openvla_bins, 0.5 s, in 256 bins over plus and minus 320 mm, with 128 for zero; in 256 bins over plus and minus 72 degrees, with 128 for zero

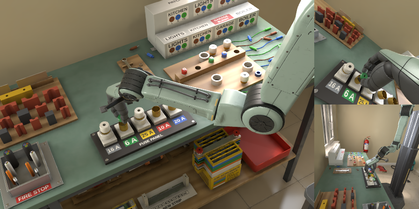R -119 35 1209, 7 69 72, -46 -61 64, 17, tips 19 36 149, 31 73 150, 8 70 150, -13 51 68. Base. Camera 975, -6 -70 -71

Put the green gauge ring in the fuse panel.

128 130 129 128 128 128 6 128 127 128 128 128 128 128 128 128 128 128 128 128 128 128
